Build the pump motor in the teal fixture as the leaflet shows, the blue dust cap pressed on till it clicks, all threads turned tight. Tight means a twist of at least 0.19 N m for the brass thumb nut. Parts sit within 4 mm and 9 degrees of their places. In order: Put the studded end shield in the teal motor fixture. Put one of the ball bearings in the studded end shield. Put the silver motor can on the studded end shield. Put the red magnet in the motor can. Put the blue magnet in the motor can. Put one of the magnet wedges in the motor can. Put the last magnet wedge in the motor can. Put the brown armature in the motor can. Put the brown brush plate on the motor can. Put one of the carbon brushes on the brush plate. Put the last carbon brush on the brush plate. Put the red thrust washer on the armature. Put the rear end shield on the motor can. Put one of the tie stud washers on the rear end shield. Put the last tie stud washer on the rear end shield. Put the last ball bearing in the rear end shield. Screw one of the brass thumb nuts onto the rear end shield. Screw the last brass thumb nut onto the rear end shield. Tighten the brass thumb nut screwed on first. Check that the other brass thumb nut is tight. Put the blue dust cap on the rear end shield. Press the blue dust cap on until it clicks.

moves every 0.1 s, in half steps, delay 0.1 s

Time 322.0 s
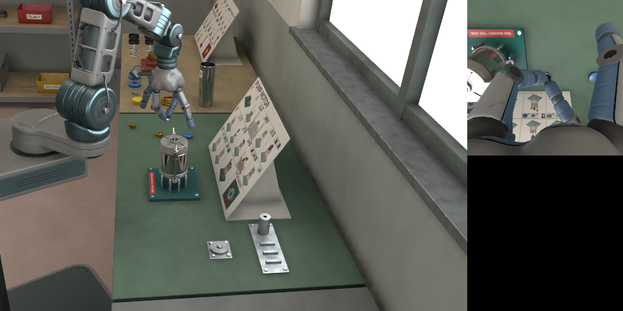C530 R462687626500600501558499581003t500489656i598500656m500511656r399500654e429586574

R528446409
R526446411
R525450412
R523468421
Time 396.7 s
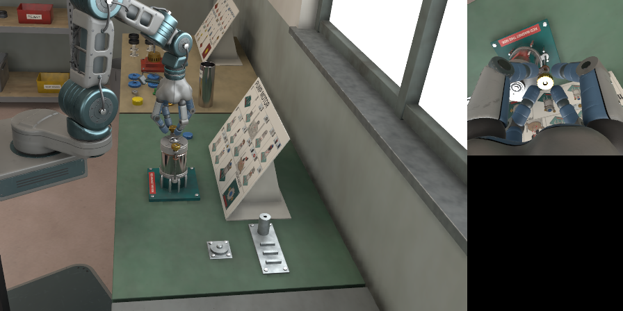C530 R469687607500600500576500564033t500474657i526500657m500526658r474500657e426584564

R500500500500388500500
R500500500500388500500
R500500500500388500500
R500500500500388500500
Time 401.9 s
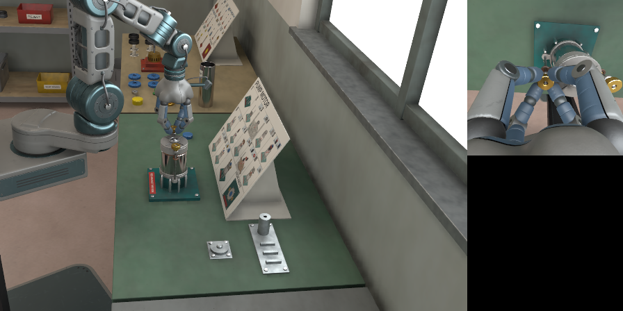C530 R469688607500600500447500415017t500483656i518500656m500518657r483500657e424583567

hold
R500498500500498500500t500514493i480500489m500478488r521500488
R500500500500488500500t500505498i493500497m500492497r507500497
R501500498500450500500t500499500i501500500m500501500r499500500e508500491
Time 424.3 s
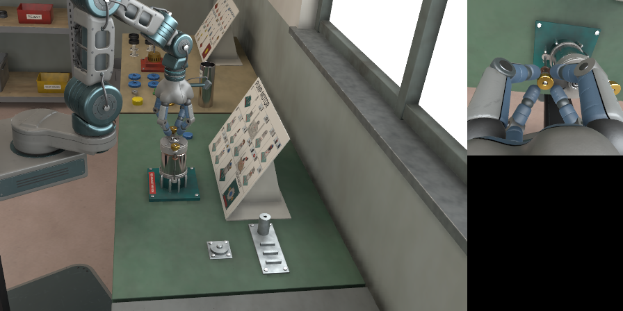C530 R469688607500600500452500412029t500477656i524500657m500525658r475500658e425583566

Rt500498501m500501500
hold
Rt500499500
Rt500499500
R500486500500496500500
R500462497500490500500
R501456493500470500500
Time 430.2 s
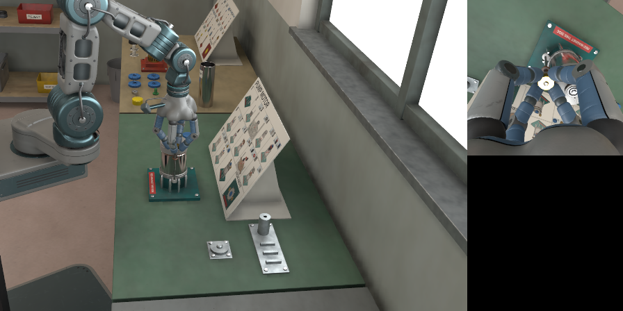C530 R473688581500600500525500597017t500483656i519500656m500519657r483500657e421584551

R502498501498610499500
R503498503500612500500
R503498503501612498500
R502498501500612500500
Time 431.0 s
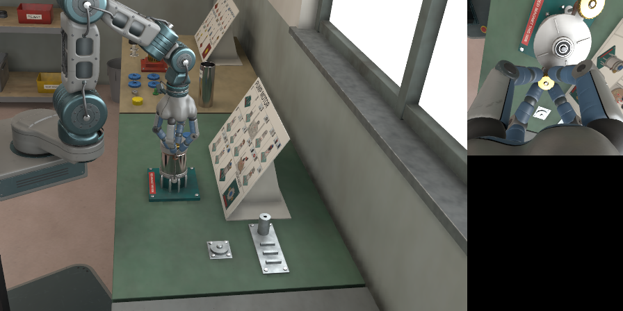C530 R473688581499600500596501472017t500483656i519500657m500519657r483500657e420583552

R503498500501612498500
R504498501501612498500
R504498501500614500500
R504498501500614500500
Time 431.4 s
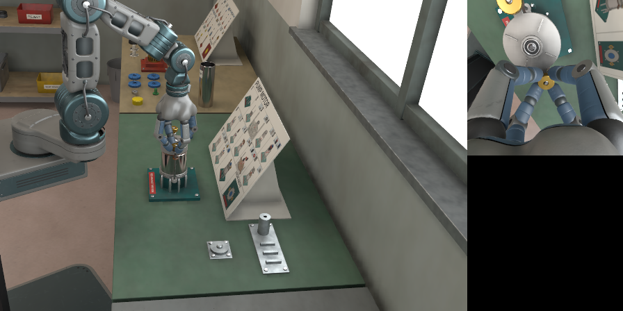C530 R473688581500600500546500411018t500483656i519500657m500519657r483500657e419583553

R506498499498614499500
R504498498498614499500e498498506
R503498497500590500500i471501482m501469481
R501498498501546498500i472501483m501470482r528501482
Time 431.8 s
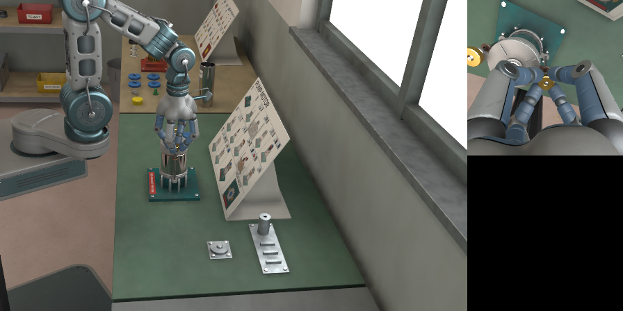C530 R473688581500600500469500405017t500484655i518500657m500519657r483500657e419583555

R503500500i472501483m501471482r528501482
R503500500500504500500i472501483m501471482r528501482
Ri472501483m501471482r528501482
Ri472501483m501471482r528501482
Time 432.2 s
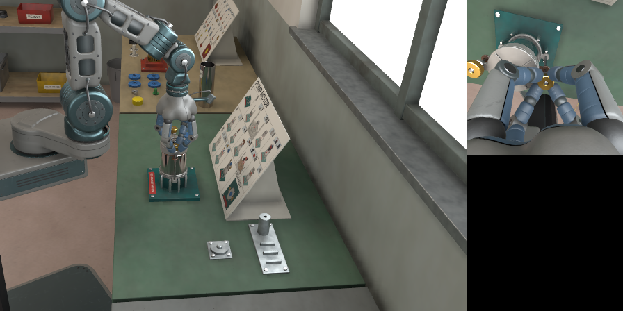C530 R473688581500600500459500409017t500483656i518500657m500519657r483500657e419583555

Rt500508496i485500492m501485492r515500492
Rt500499500i501500500m500499500r501500500
Rt500498500i502500500m500502500r498500500
Rt500496500i504500500m500504500r496500500
Rt500496500i504500500m500504500
Rt500497500
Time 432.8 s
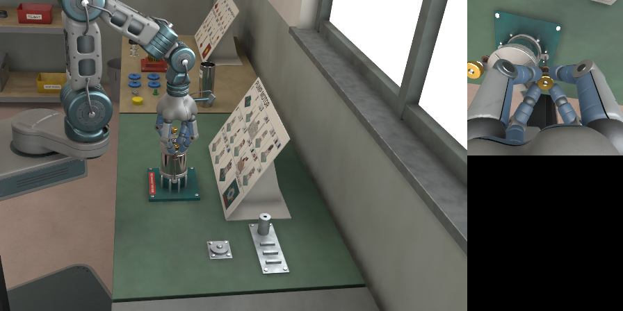C530 R473688581500600500458500409023t500480656i521500657m500522658r479500658e419583555

Rt500499500i502500500m500502500r499500500
hold
R500498500t500499500i501500500r497500500
Rt500498501m500501500
R500496500t500497501i502500500
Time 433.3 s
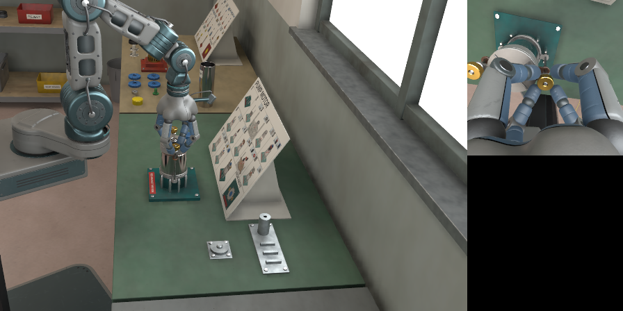C530 R473688581500600500457500410028t500478656i524500657m500525657r477500657e419583555

R500490500
R500484500r499500500
R500478500
R500480500
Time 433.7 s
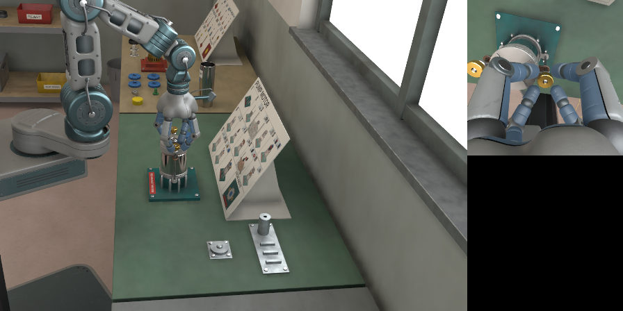C530 R473686581500600500457500409032t500475657i526500657m500526658r475500657e418583555

hold
hold
hold
R498490512500480500500
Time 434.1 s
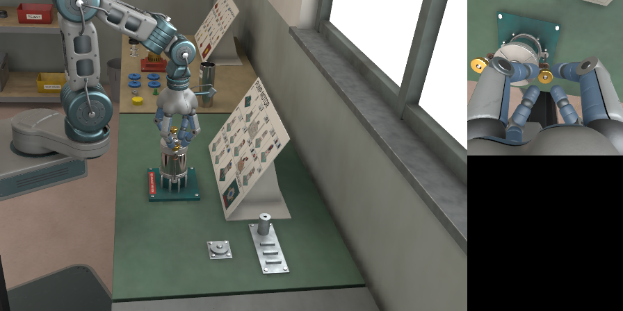C530 R473683581500600500458500409032t500475657i526500657m500526658r474500657e416583554

R495480525500456500500
R492484538500434500500
R492496545500418500500
R494500549500412500500
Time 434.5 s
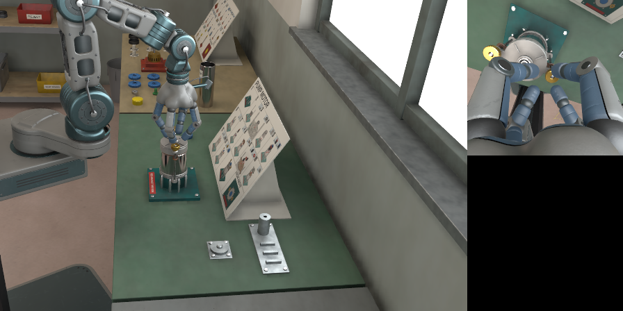C530 R472681585500600500485500401032t500475657i526500657m500526658r474500657e416583554

R494500549500410500500
R491500549500410500500
R491500549500410500500
R491500549500412500500
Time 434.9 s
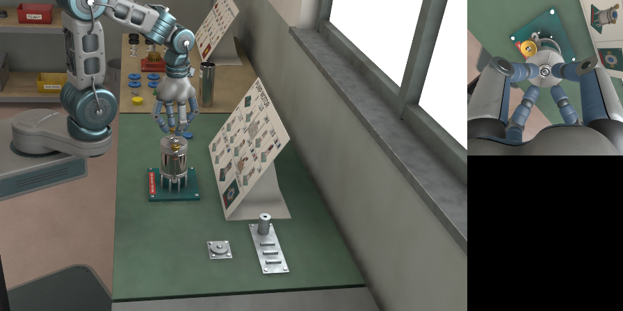C530 R471681596500600500549500413032t500475657i526500657m500526658r474500657e419583557

R492502548502414501500
R494516536502432501500
R497530523500454500500
R498534512500478500500
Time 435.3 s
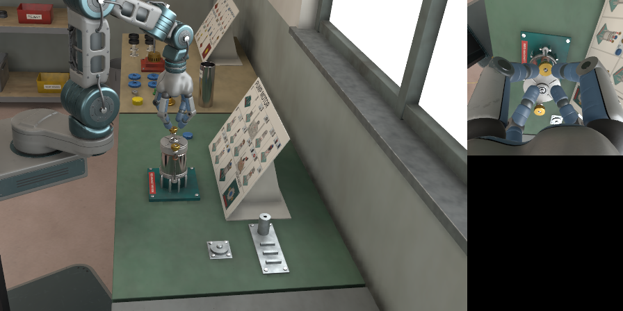C530 R469682605500600500590500456032t500475657i526500657m500526658r474500657e423583562

R499528504
R498516499
hold
hold
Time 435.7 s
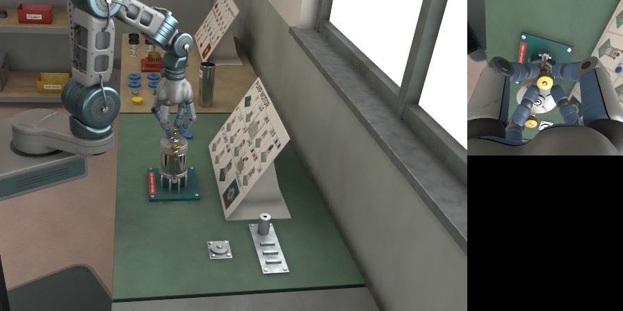C530 R469688607500600500594500465032t500475657i526500657m500526658r474500657e426583565

hold
Rt500504500i496500500m500495500r505500500
R500500500500502500500
R500500500500504500500i496500500m500495500r505500500
R500500500500510500500t500504500i496500500m500495500r505500500
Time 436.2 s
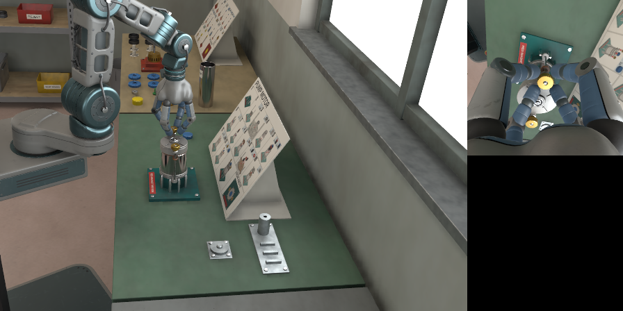C530 R469688607500600500593500464026t500477657i524500657m500523658r477500658e425583565

R500500500500540500500t500504501i496500501m500499500r505500500e503502497
R500500500500574500500i496500501r501500500
R500500500500590500500t500503499i495500498m500492497r507500497
R502502501500592500500t500510494i483500491m500481491r517500491
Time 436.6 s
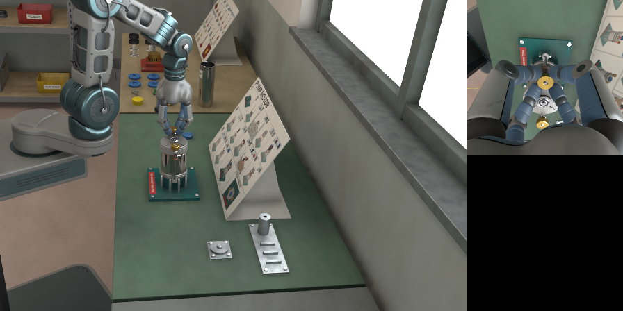C530 R469688607500600500579500439022t500480658i521500658m500521658r480500658e426584564

R500500500500592500500t500516489i474500483m500472484r527500484
R500500500500592500500i476500485m500474485
R500500500500594500500t500517490i474500483m500473483r528500483
R500498500498590499500i473500482m500472482r528500482
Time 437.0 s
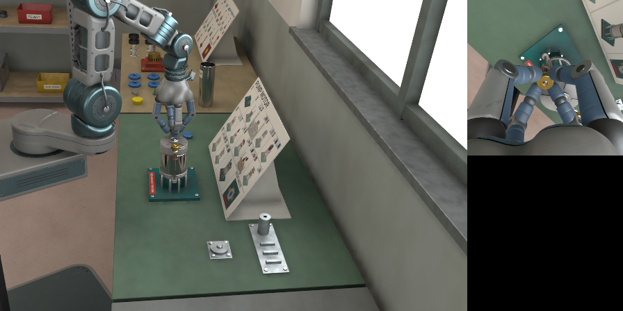C530 R469688607500600500524500403019t500481656i519500657m500519657r481500657e425583566

R500498500500556500500t500514493i476500486m500475485r525500485e500500497
R500498500500522500500t500516492i474500484m500473483r528500483
hold
hold
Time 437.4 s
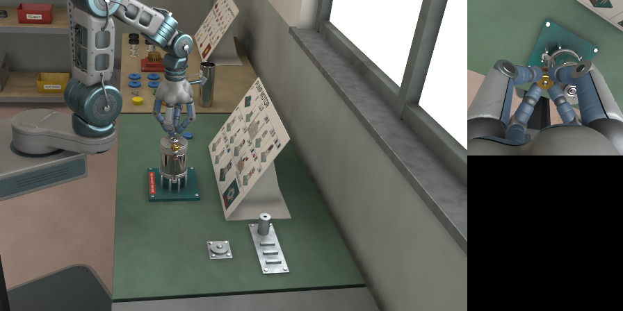C530 R469688607500600500483500402017t500482656i518500656m500518657r482500657e425583566

Rt500512494i480500489m500479489r521500488
Rt500504498i493500497m500493497r507500497
Rt500499500i501500500m500501500r499500500
Rt500497500i503500500m500503500r497500500
Rt500496500i504500500m500504500r496500500
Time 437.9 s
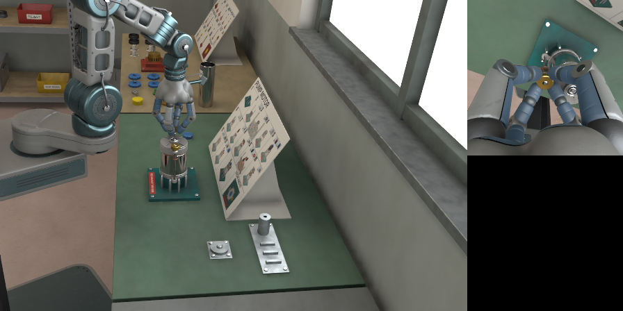C530 R469688607500600500482500402021t500480656i520500657m500520658r480500658e425583566

Rm500503499
Rt500499500
Rt500499501i502500500m500503500r497500500
Rt500498501i502500500r497500500
Ri502500500
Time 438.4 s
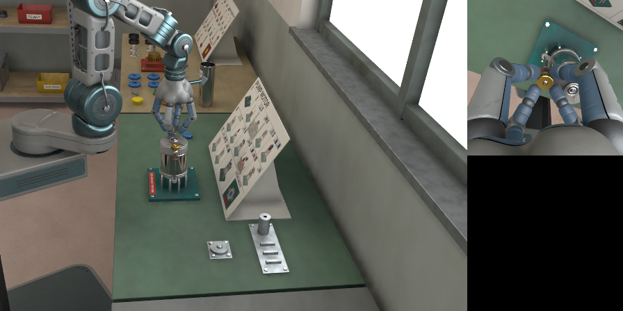C530 R469688607500600500482500402027t500477656i523500657m500523657r477500657e425583566

R500498500t500498501
R500494500m500501500r499500500
R500488500
R500480500t500499500
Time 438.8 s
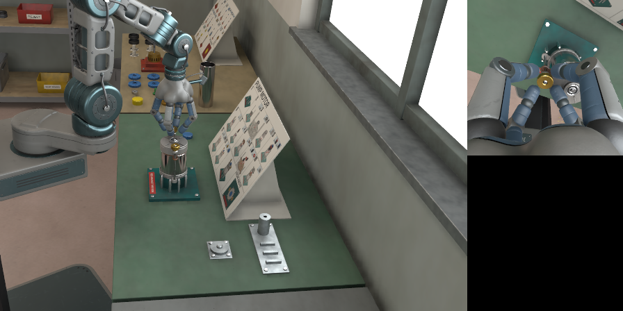C530 R469688607500600500482500402031t500475657i525500657m500525657r475500657e424583566

R500478500i501500500
R500486500
R500494500
hold
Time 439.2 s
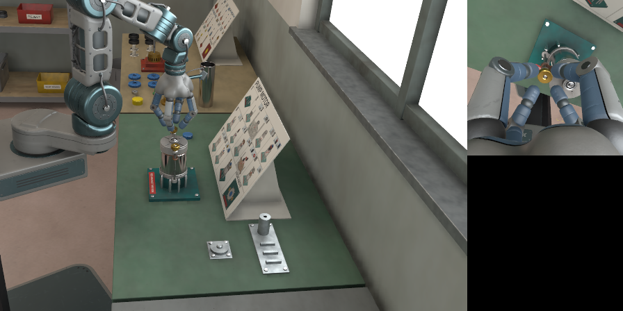C530 R469684607500600500482500402033t500474657i526500657m500525657r474500657e423583564

hold
R501488508500496500500t500494500i506500500m500507500r494500500
R502476517500492500500t500493500i508500500m500508500r492500500
R504476527500488500500
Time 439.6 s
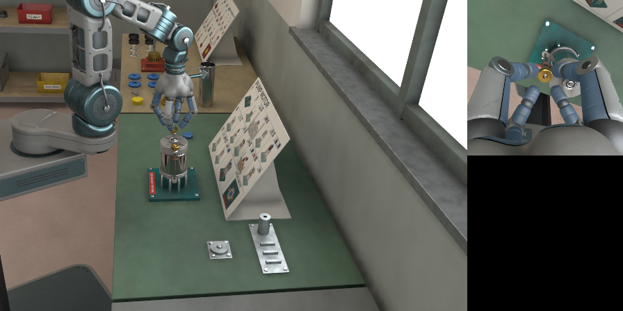C530 R469683607500600500483500402035t500473657i527500657m500527657r473500657e423583564

R505486535500484500500t500497500
R506498549500476500500
R506504562500470500500
R507510570500466500500
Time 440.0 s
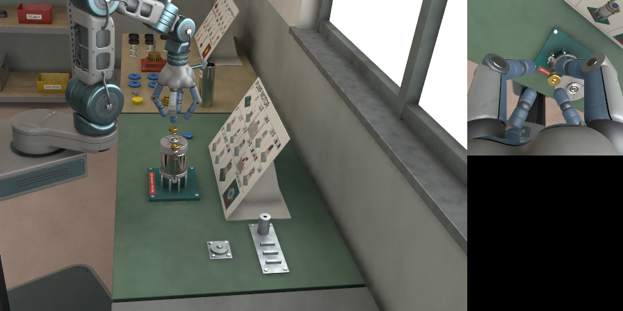C530 R470679615500600500495500400048t500467657i534500657m500533657r466500658e425583568

R509516572500464500500
R509522572501464498500
R509526572501466498500
R507530573501466498500
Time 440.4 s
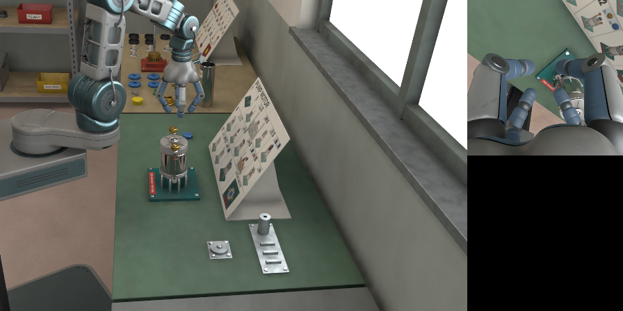C530 R472683630500600499521500402048t500467657i534500657m500533657r466500658e431585580

R506532572502464501500
R507532570502464501500
R508532569501466498500
R507532570501466498500
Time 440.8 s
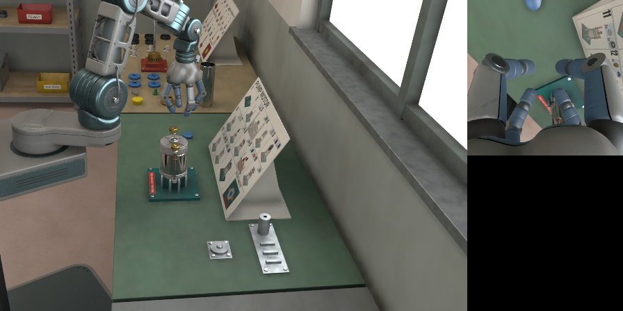C530 R473689645499600500546500411048t500467657i534500657m500533657r466500658e437588594

R507528570501464498500
R507526570501464498500
R507528570501466498500
R507540565500468500500
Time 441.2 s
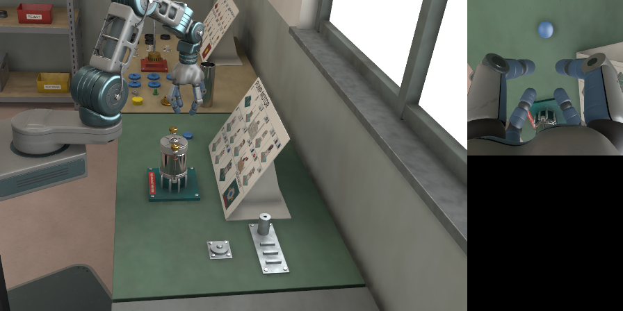C530 R475696660500600500567500426048t500467657i534500657m500533657r466500658e442594608

R507552558502472501500
R504560537503482500500e518540538
R502558517501492498500
R500536503
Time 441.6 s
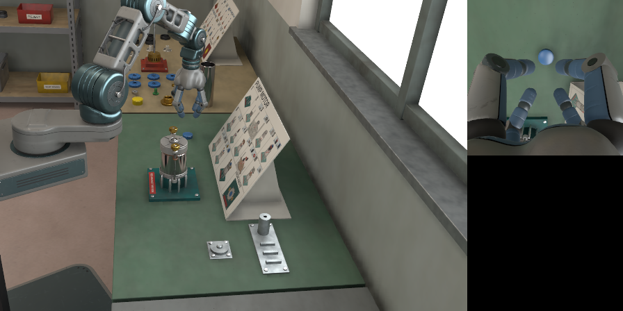C530 R476706672499600500581500441048t500467657i534500657m500533657r466500658e445602620

hold
hold
hold
R500528500
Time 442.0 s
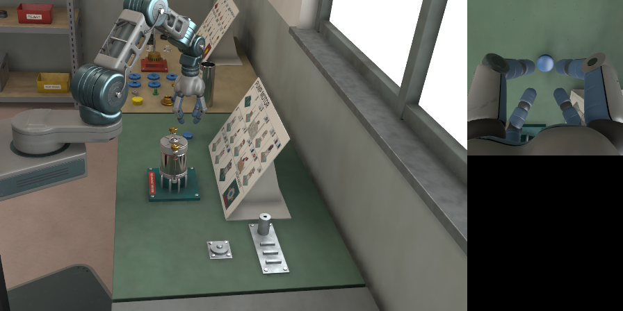C530 R476711673500600500581500442048t500467657i534500657m500533657r466500658e446604622

R502556501
R502568501
R500560500
R498546499
